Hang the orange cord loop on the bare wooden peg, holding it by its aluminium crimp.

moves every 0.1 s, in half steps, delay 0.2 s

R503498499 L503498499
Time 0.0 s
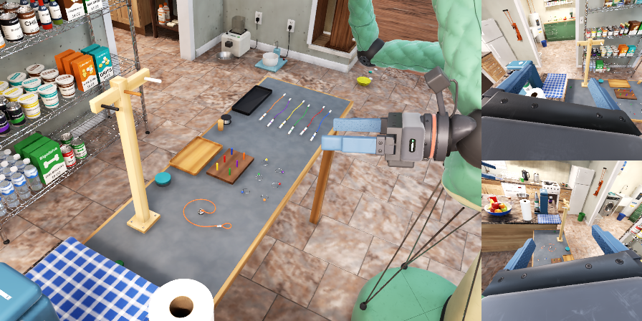C540 R556582574433524430427463557110e641681639 L539594377407520529535534587110e599524470

hold
L504498497
L503498495
L504500493497498501500
L503502490496498500500
L501504489496496500500e478518515
L502504488496496500500e473522517
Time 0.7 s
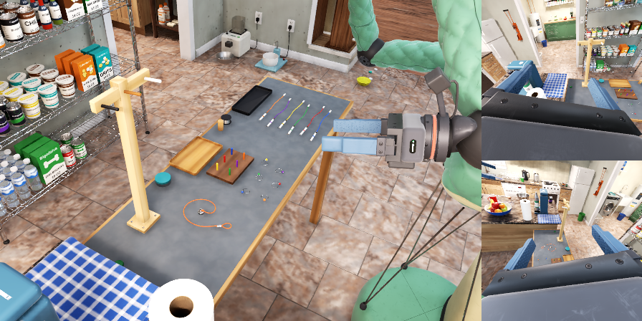C540 R556582574433524430427463557110e641681639 L539594376406520529535535587110e598524470

L503506486496496500500e472522514
L502506483494496499500e473520513
L503506481492494498500e472524514
L505508478492494498500e467526514
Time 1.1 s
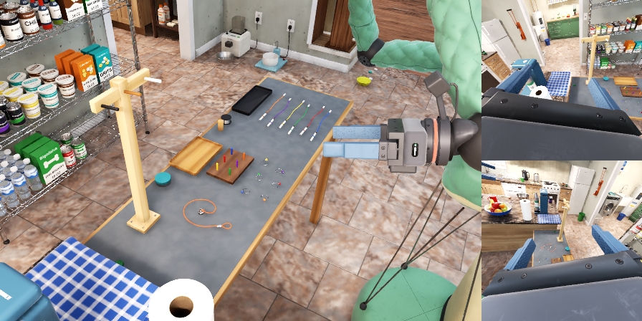C540 R556582574433524430427463557110e641681639 L539596374406522525532538587110e594527470

L505510478492494498500e464528512
L504508475489494499500e462530516
L505508473488492498500e459534517
L506510472488492498500e459536517
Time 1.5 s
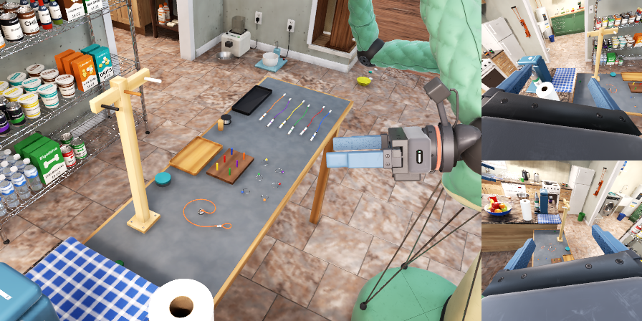C540 R556582574433524430427463557110e641681639 L540598370405525520529543586110e589530470

L506510472488492498500e458538514
L508510468485490499500e456542515
L510508469483490498500e455544517
L511508467483490498500e451548515
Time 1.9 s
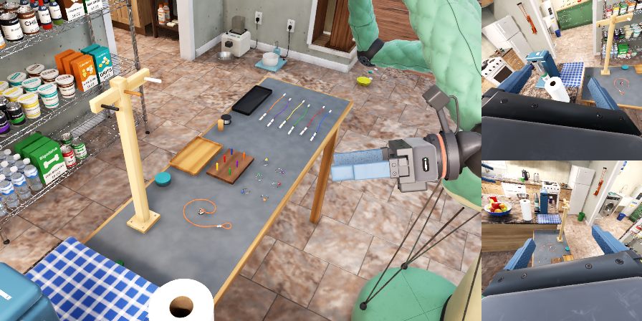C540 R556582574433524430427463557110e641681639 L540600364405528513526549583110e581536470

L512506465481490497500e451552515
L513506464480490496500e451554515
L514504462480490496500e449558514
L515502463480490496500e450560512
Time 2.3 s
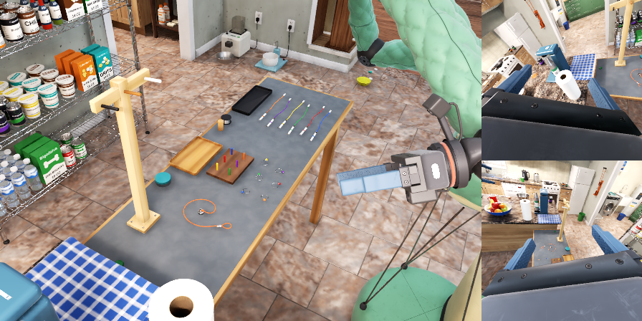C540 R556582574433524430427463557110e641681639 L542603357405531501520560577110e571544470

L517500464476490494500e451564515
L517498464474490493500e451568515
L517496464474490493500e450570512
L519494465473490495500e450574512
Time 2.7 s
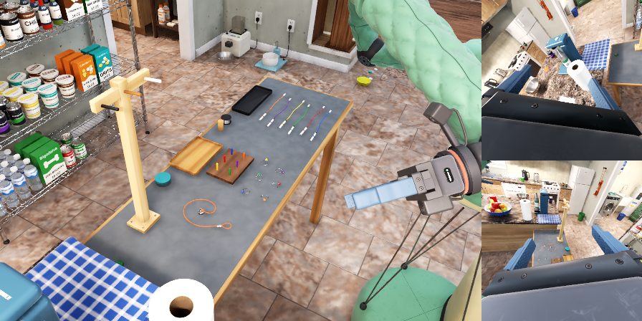C540 R556582574433524430427463557110e641681639 L545604349407534488518572567110e561555469

L521490466472490494500e453576511
L521486466470490493500e453580511
L519484469471490491500e456582510
L521482470469492490500e454588509
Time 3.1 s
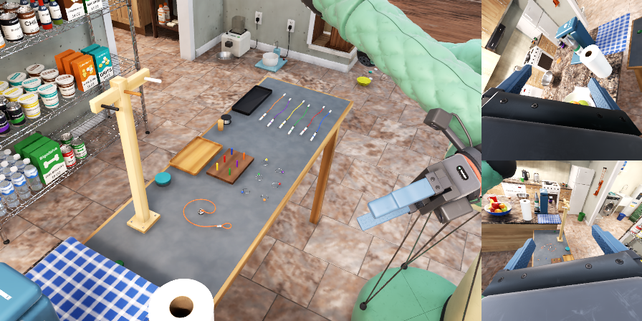C540 R556582574433524430427463557110e641681639 L548603341410535474518583553110e551568467

L521476473466492491500e458592507
L520474476465492490500e462592507
R504496500 L518470480465492488500e465594506
L518466483464492487500e465600502
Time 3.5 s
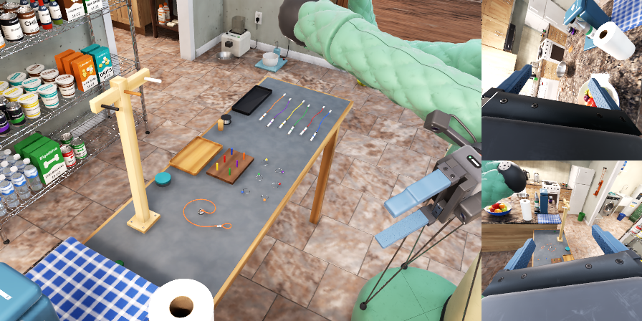C540 R556582574433524430427463557110e641681639 L552600334415534460522592533110e541584464

L517464486461494488500e468600501
L514462491461494488500e473600499
L511458497462494486500e475606496
L508454502460496485500e477606497
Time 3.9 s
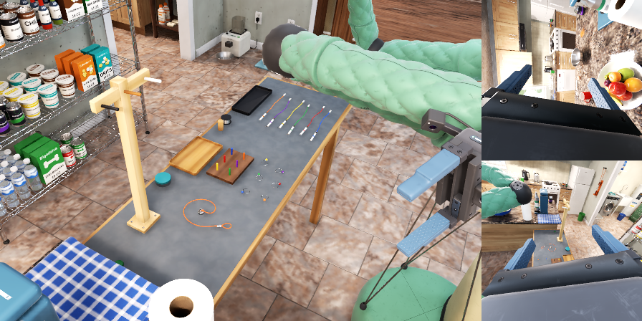C540 R556582574433524430427463557110e641680639 L555593330421529447530595508110e534601460

L506454506460496485500e481606492
L503452511458496484500e484610491
L500454516457498483500e489608487
L495452522458498482500e493608483
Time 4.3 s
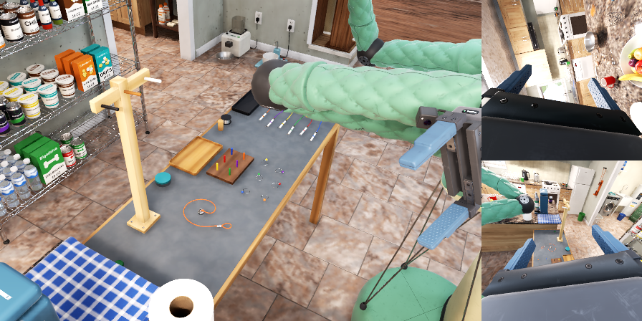C540 R556582574433524430427463557110e641680639 L556584330426521437541589481110e529620455

L492454527458498482500e497610480
L486454534456500481500e500606484
L483456541456500481500e505608478
L479458548456500481500e509608475
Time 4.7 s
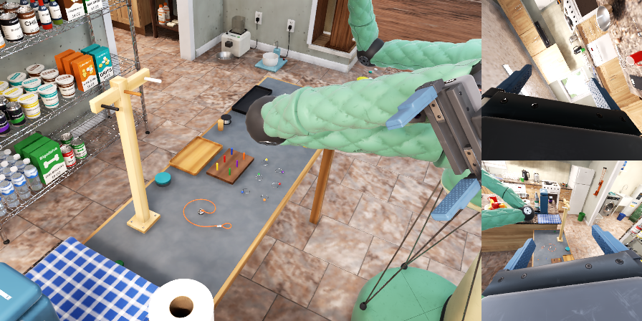C540 R556582574433524430427463557110e641680639 L554575335429510430554572456110e526640447

L475462550456500481500e513606471
L471466555455502478500e514606469
L467470562455504478500e519600465
L465476565455504478500e522598467
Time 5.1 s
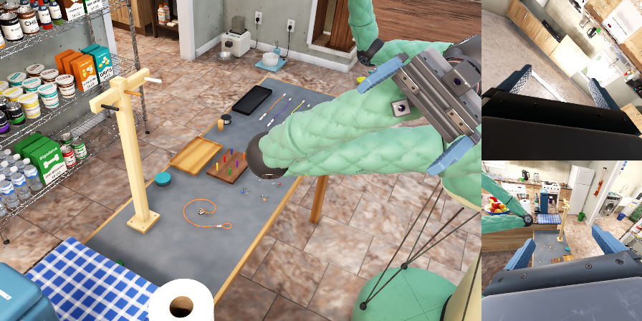C540 R556582574433524430427463557110e641681639 L549567345430498429563545437110e527659439

L460482569455504478500e526596464
L458488573457504479500e529592463
L455496576456504476500e533588461
L454502577456506476500e533582459
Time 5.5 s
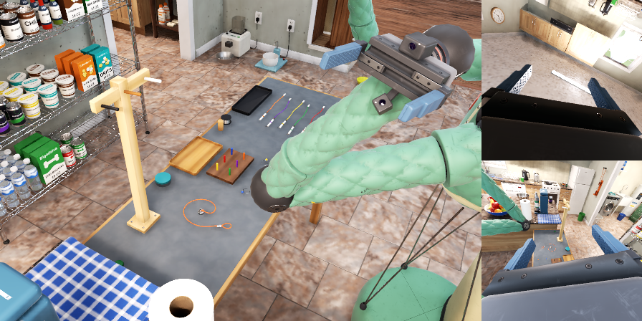C540 R556582573433524430427463557110e641680639 L540562359427487433567509426110e531677429

L455508580458508477500e534578457
L453518584458508477500e538576455
L453524584458508477500e541572454
L452532585458508477500e543568453
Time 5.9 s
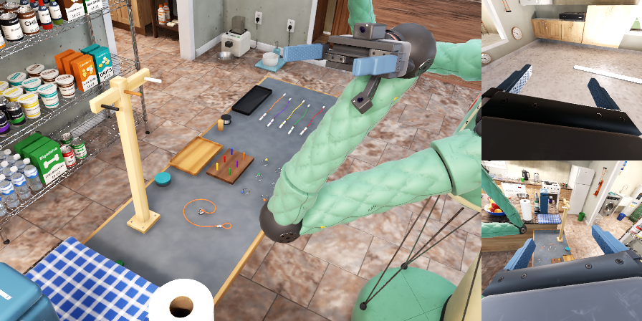C540 R556582574433524430427463557110e641681639 L529563376422480441562473427110e537692418

L453540584459508475500e544564451
L454548582460508476500e543558453
L455554583460510476500e544554451
L458560582460510476500e544550451
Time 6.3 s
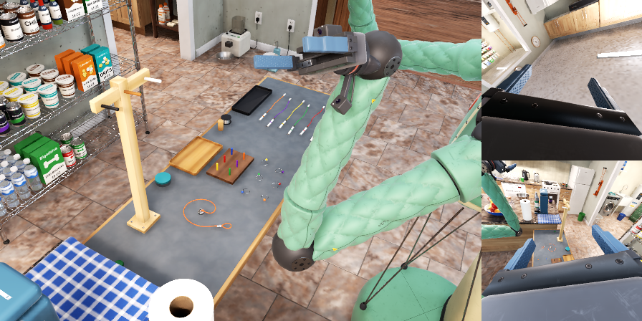C540 R556582574433524430427463557110e641680639 L518571394415478452551441438110e546704407

L462566579460510476500e546544452
L464576580463512476500e545542454
L466582580465514477500e543538457
L467592582466516475500e544536460
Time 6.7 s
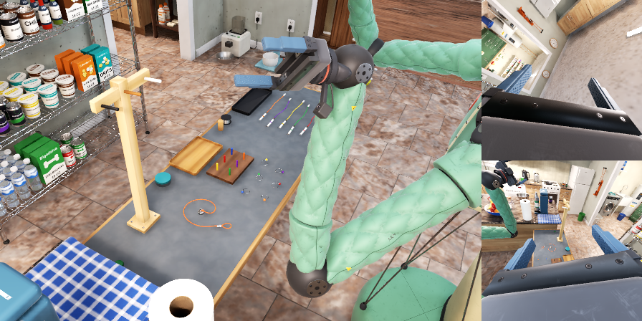C540 R556582574433524430427463557110e641680639 L507585412409481464534417457110e555714395

L469600583469518474500e542532464
L470610586469518474500e543530466
L474624590470520472500e543530471
L481632590471522469500e539526473
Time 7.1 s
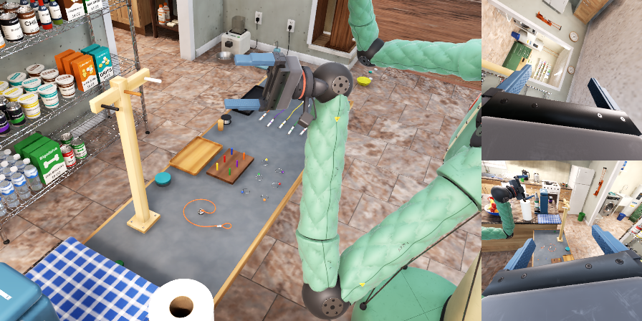C540 R556582574433524430427463557110e641680639 L499605429403491478514404477110e564721386

L486648594471524466500e539526473
L493660594467526464500e538524475
L503674592460530460500e537518474
L513688586452532458500e534510471
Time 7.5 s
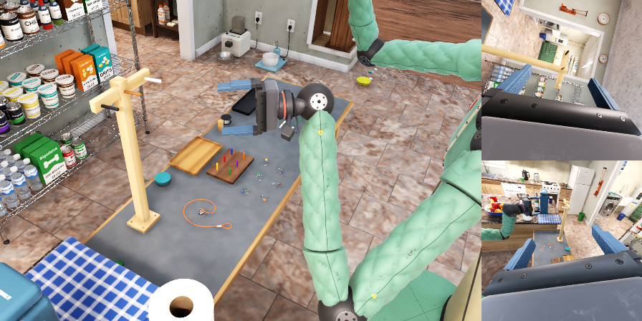C540 R556582574433524430427463557110e641681639 L494636449401511493489401500110e574727378

L520676568446530462500e524500468
L525650546447530467500e516492470
L524622527451528473500e510490473
L522604514453526477500e503486477
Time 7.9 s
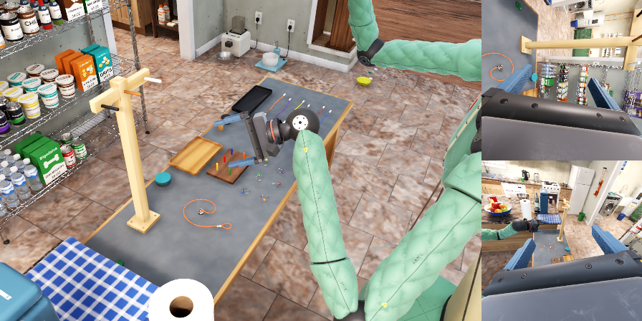C540 R556582574433524430427463557110e641681639 L495671466407536505467411533110e581729370

L520586504459522480500e499486481
L517574498461520484500e498486483
L516564495463520485500e497486485
L516558491466518486500e499486486
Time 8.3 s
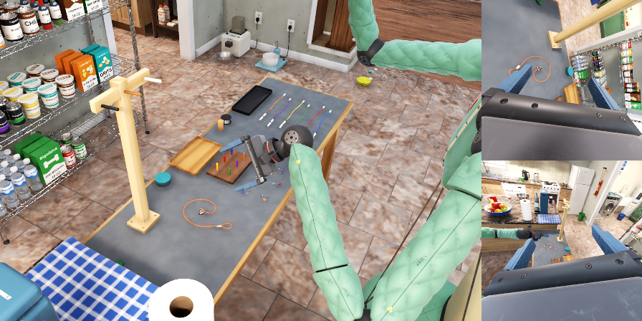C540 R556582574433524430427463557110e641681639 L500700471418557504463441572110e584726363

L517552489470516488500e499488488
L517550489473516488500e499490490
L514542487474516488500e496490491
L514538487476514489500e497492494
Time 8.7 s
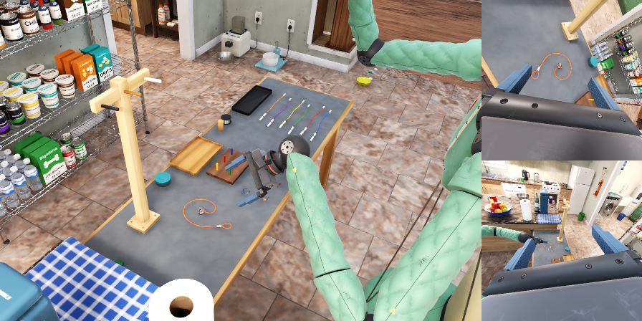C540 R556582573433524430427463557110e641681639 L503714469424566499469466589110e584722358

L513534489478512490500e496492495
L513530489481512492500e497492496
L511526488484510491500e497496496
L510520490488508493500e497498501
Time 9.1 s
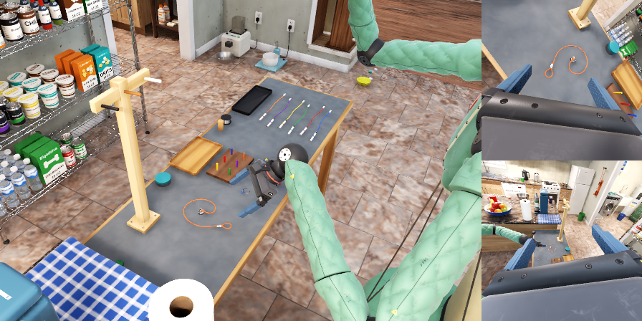C540 R556582573433524430427463557110e641681639 L505724466430571495477485596110e584719355

L508516493489506494500
L507512495491506495500
L505506496494504499500
L505502496496502500500
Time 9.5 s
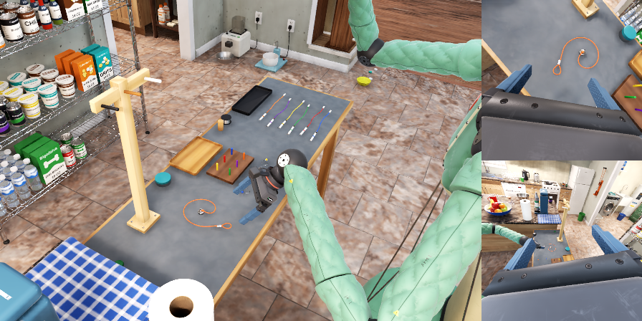C540 R556582573433524430427463557110e641681639 L507729464433574492483496599110e584718353

L505500498
hold
hold
hold
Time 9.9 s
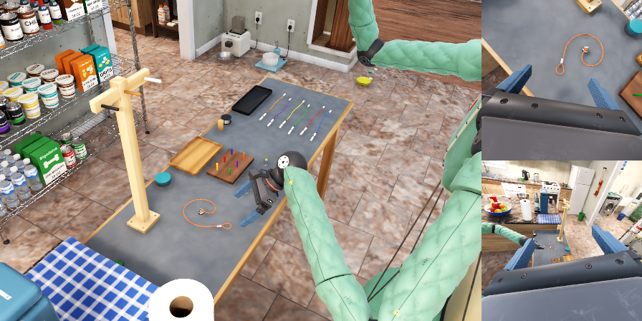C540 R556582573433524430427463557110e641681639 L507731463434574490485500599110e584716352

hold
hold
L504492502
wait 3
L490508497500500500460
